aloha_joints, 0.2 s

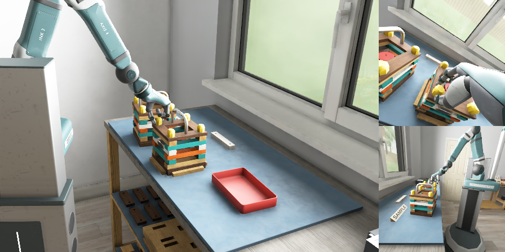R joints 63 13 139 -10 17, 277 -379 174, 18 4 -98, 23 -97 1, 7, tips 12 31 123, 25 63 125, 6 43 72. Torso joints 663. Base. Camera -1079 -396 714, 92 -7 -38, -6 -100 3
[1.106, 0.221, 2.426, -0.179, 0.294, 0.07, 0.012, 0.031, 0.123, 0.025, 0.063, 0.125, 0.006, 0.043, 0.072, 0.663, 0.000, 0.000, 0.000]

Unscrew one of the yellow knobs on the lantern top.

[1.068, 0.215, 2.391, -0.128, -0.189, 0.00, 0.019, 0.060, 0.111, 0.020, 0.034, 0.111, 0.006, 0.043, 0.069, 0.663, 0.000, 0.000, 0.000]
